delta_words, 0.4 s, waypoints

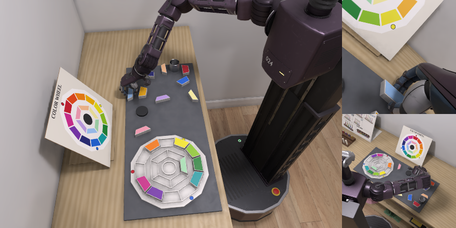R -195 867 749, 0 100 0, -100 0 -4, 19, tips 12 24 104, 20 55 105, 5 55 105, -9 34 55, -18 33 50. Base. Camera 893, -1 81 59, 100 2 0

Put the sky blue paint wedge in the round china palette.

R up 16 tipaway 0 close 16t501511498i499493499m500494499r500500497l501500497 B500500500
